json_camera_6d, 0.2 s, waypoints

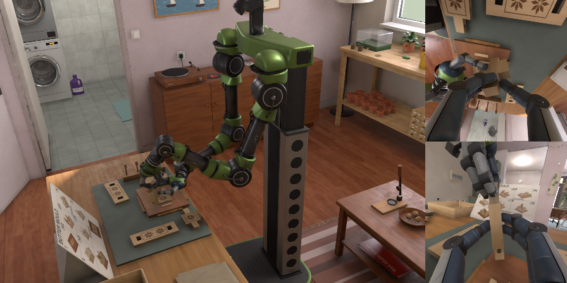R -245 222 1814, -64 27 -72, -74 -44 50, 12, tips 0 -14 144, 12 14 146, -12 14 146. L -264 192 1752, -5 68 74, -88 32 -35, 13, tips 0 14 144, 12 -7 143, -12 -26 147. Base. Camera 1996, -5 -88 -47
{"right": {"position": [-0.245, 0.222, 1.814], "rotation": [0.183, -0.857, -0.482, -0.744, -0.441, 0.503], "gripper": 0.012, "thumb": [0.000, -0.014, 0.144], "index": [0.012, 0.014, 0.146], "middle": [-0.012, 0.014, 0.146]}, "left": {"position": [-0.264, 0.192, 1.752], "rotation": [0.466, 0.665, -0.583, -0.884, 0.316, -0.346], "gripper": 0.013, "thumb": [0.000, 0.014, 0.144], "index": [0.012, -0.007, 0.143], "middle": [-0.012, -0.026, 0.147]}, "base": [0.000, 0.000, 0.000]}

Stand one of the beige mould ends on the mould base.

{"right": {"position": [-0.245, 0.222, 1.814], "rotation": [0.185, -0.857, -0.481, -0.744, -0.442, 0.501], "gripper": 0.000, "thumb": [0.000, 0.013, 0.130], "index": [0.012, -0.007, 0.136], "middle": [-0.012, -0.008, 0.137]}, "left": {"position": [-0.264, 0.184, 1.742], "rotation": [0.465, 0.666, -0.583, -0.884, 0.315, -0.345], "gripper": 0.044, "thumb": [0.000, 0.035, 0.145], "index": [0.012, -0.032, 0.145], "middle": [-0.012, -0.042, 0.146]}, "base": [0.000, 0.000, 0.000]}
